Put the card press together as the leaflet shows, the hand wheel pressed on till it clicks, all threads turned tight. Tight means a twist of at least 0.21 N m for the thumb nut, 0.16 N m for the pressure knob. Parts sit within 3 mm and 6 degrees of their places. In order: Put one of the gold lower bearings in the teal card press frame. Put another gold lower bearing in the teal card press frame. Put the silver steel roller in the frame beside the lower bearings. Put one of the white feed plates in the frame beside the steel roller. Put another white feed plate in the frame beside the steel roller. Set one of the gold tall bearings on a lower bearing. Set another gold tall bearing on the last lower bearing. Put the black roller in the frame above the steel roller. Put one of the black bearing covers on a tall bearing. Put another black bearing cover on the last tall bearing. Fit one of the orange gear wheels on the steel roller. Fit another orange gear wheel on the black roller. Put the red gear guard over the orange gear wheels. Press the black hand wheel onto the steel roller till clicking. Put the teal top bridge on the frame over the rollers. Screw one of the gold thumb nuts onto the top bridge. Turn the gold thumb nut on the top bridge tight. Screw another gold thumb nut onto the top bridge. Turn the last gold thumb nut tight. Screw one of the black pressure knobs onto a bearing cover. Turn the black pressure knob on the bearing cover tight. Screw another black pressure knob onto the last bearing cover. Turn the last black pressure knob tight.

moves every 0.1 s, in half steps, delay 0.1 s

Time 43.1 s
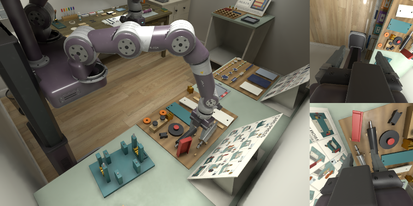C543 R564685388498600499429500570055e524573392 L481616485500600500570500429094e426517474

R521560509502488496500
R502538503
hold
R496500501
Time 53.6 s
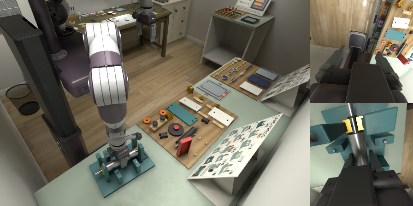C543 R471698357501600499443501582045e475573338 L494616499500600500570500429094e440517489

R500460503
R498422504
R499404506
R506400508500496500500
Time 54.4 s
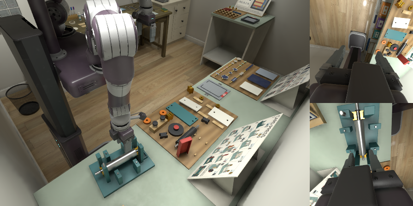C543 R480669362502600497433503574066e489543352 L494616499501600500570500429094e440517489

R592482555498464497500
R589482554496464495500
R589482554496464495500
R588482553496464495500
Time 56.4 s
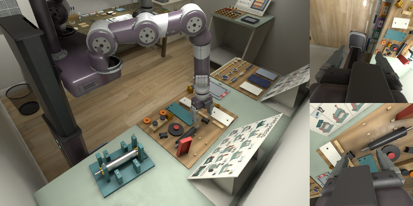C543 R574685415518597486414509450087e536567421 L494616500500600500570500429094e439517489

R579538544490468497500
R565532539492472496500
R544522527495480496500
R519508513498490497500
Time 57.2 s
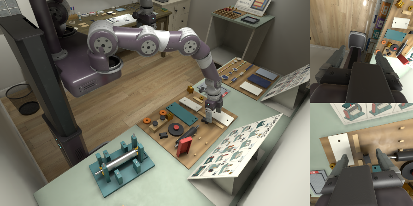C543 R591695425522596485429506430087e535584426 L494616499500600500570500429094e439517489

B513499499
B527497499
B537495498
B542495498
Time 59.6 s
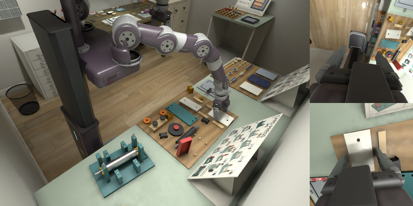C543 R608707438522596485429505430087e552597440 L514616514500600500570500428094e459517503

hold
R497500500
hold
hold
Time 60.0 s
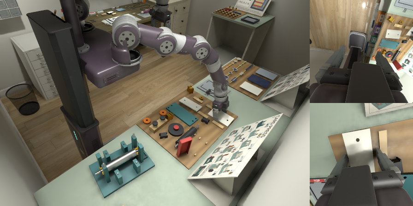C543 R608708439522596485429505430087e552598440 L514616514500600500570500428094e459517503

R497496500
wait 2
R497494500
R497494500500500500481
R497496500
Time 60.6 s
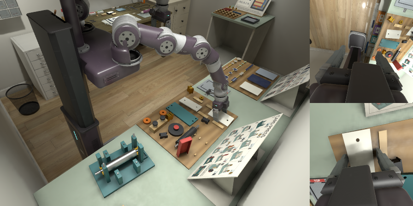C543 R608708438522596486429506430086e552597439 L514616514500600500570500428094e459517503

hold
hold
R498496501499500498494
hold
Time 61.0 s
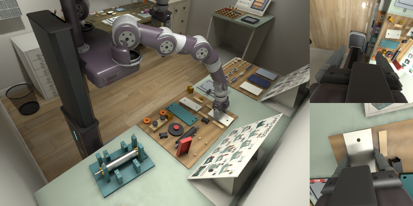C543 R608708438522596485429505430073e552597440 L514616514500600500570500428094e459517503

hold
hold
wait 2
R494496499
hold
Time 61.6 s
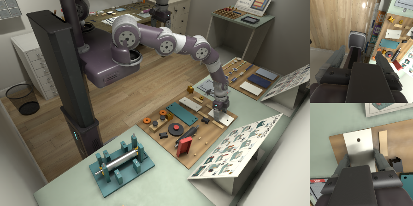C543 R608708438522596485429506430073e552597440 L514616514500600500570500428094e459517503

hold
R496452498
R496410498
R494406499501500502500
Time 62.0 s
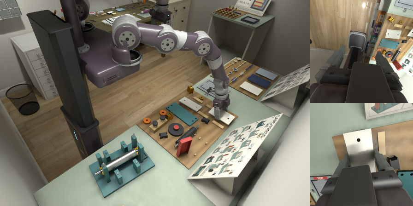C543 R608699438523596485429506430073e554586440 L514616514500600500570500428094e459517503

R493426500
R496456501
R497484500
hold
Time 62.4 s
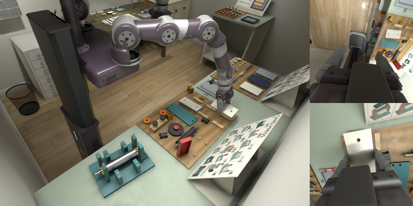C543 R607689438522596486429506430073e555576440 L514616514500600500570500428094e459517503

hold
R514490492496502491500
R529482486491502482500
R535480487493502478500
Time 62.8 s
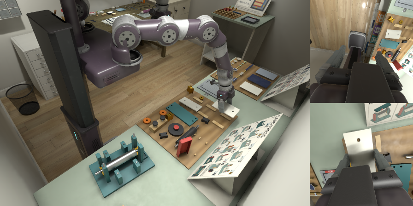C543 R611688436528594482429508430073e555576440 L514616514500600500570500428094e459517503

R537480493496502478500
R534482499499500478500
R532482506500498480500
R530482510504496482500
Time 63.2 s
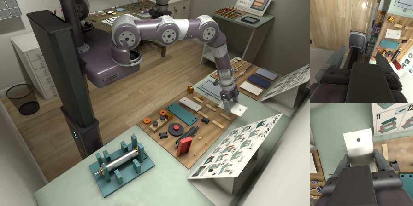C543 R620684436543588481431518430073e555576440 L514616514500600500570500428094e459517503

R526482515507496482500
R521484519507494485500
R520484520508494487500
R517486517509496488500
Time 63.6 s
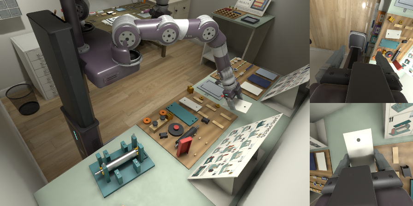C543 R626681440554583487437530429073e554576440 L514616514500600500570500428094e459517503

R515486514507496490500
R513486515507496490500
R511486519507494490500
R509486523508494491500
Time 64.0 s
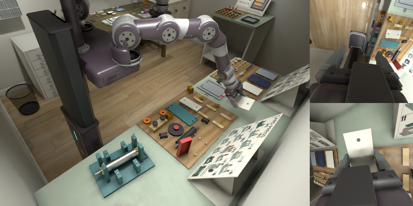C543 R630679444560579494442539428073e554576440 L514616514500600500570500428094e459517503

R508488524511494492500
R505490524511494494500
R502490523510492497500
R499494526510492497500
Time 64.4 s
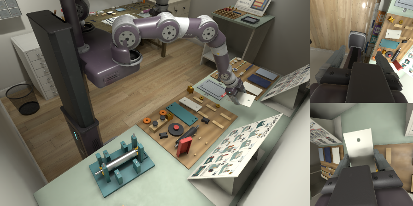C543 R632677449564577504448547429073e554576440 L514616514500600500570500428094e459517503

R492498523510494500500
R474510512506496511500
R456526498499498526500
R448530494497500530500
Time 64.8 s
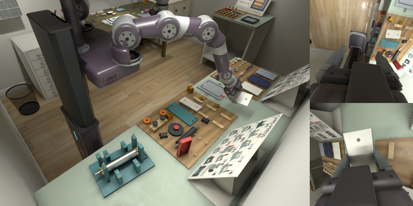C543 R628680452556582509446545429073e554576440 L514616514500600500570500428094e459517503

R447528492496500528500
R443526490494500529500
R441522491494500532500
R438518491494500532500
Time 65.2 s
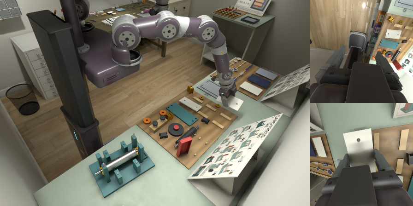C543 R616687450536593506437529428073e554576440 L514616514500600500570500428094e459517503

R438514491495500531500
R437512492495500531500
R437510492495500531500
R436506490495500531500
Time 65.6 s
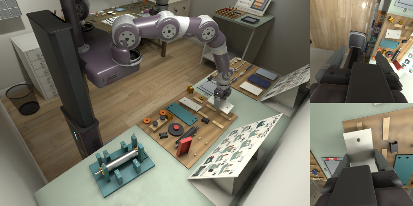C543 R603690448514599502432511427073e554576440 L514616514500600500570500428094e459517503

R438502491494500529500
R459498495497500520500
hold
R494498499
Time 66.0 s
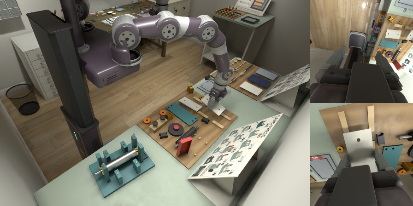C543 R594691447500600500431500427073e554576440 L514616514500600500570500428094e459517503

hold
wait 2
R498498501
hold
hold
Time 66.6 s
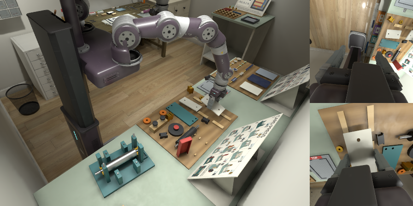C543 R595691447500600500432500427073e554576440 L514616514500600500570500428094e459517503

hold
R460480482498514501500
R421464464498528504500
R405458456499532506500
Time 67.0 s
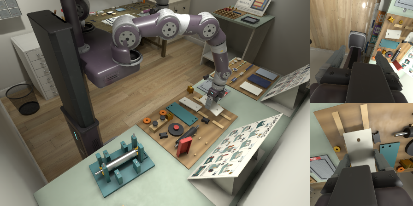C543 R584687442499600500422499437073e553568438 L514616514500600500570500428094e459517503

R403456452499532508500
R403456452497534510500
R404458454496534508500
R402458455498534507500
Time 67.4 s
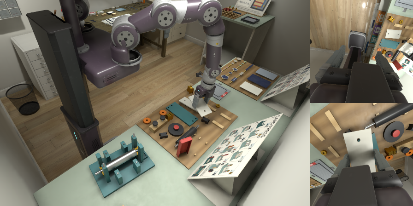C543 R566678433495600499410495456073e550553432 L514616514500600500570500428094e459517503

R402458455498534507500
R403458452496534508500
R402458451494534509500
R403458452493534508500
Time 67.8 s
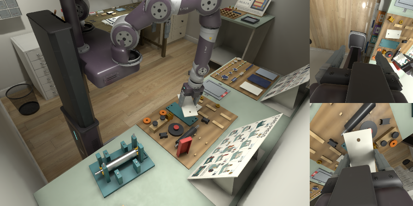C543 R546669422490599499402490481073e544542423 L514616514500600500570500428094e459517503

R403458452493534508500
R405460448493536508500
R404464441493536508500
R413474430493534508500
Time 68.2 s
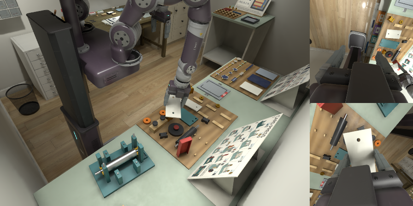C543 R525661411485599499401485508073e529534413 L514616514500600500570500428094e459517504

R423484420490534507500
R428492412490534507500
R432496408490532507500
R433496405489534508500
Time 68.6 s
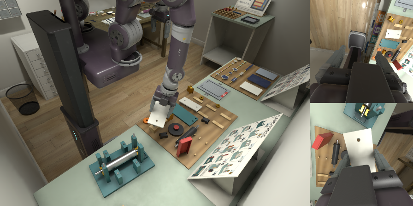C543 R508660390480598499409482536073e514533398 L514616514500600500570500428094e459517504

R432494408488534507500
R432494408488532507500
R432496408489532508500
R435496409489534508500
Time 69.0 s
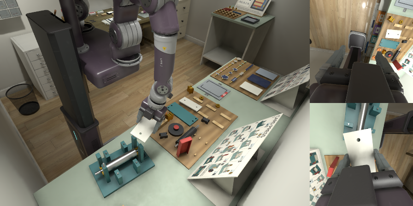C543 R494659370476597498422481559073e501535386 L514616514500600500570500428094e459517504

R434496407489534508500
R434500407490532507500
R439510413490530507500
R450540432492524506500e476550448
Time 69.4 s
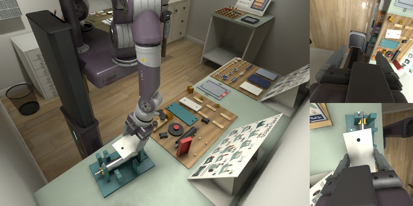C543 R482661353471596499437482576073e492539375 L514616514500600500570500428094e459517504

R464572452492518503500
R483592473
R496596491
R500580500
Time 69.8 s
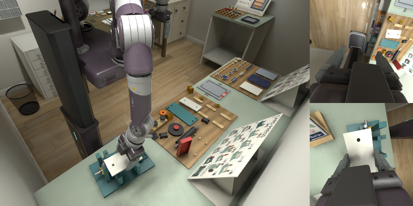C543 R477680346470595499444483581074e490558366 L514615513500600500570500428094e459517503

R500562503497500500500
R498534501
hold
hold
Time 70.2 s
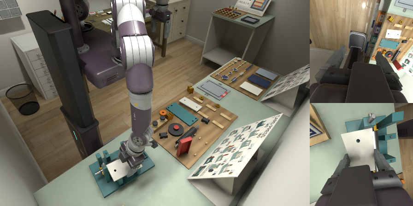C543 R478688346470596499444484581073e490566365 L514616514500600500570500428094e459517504

hold
R501460502502500496500
R504416502504502489500
R504398505507502485500
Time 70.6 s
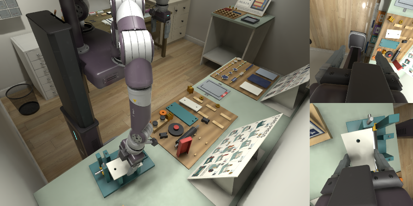C543 R479679346474597500443485581073e489556366 L514616513500600500570500428094e459517504

R503396508509502486500
R506396508509502486500
R508400507508502484500
R506412505509502486500
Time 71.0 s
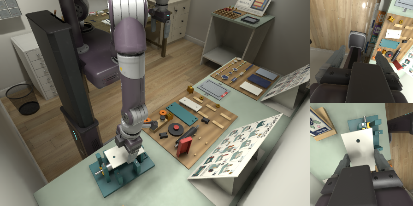C543 R480654347486599505443488581073e484534370 L514616514500600500570500428094e459517504

R505430504507502490500e486444518 Le498500501
R503460500
R500486500502500496500
hold
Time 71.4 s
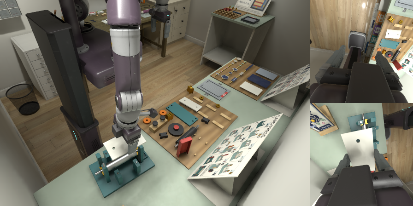C543 R481647346490599507443488581073e482527373 L514616514500600500570500428094e459517503

R500498503500500500500
R498498504
hold
hold
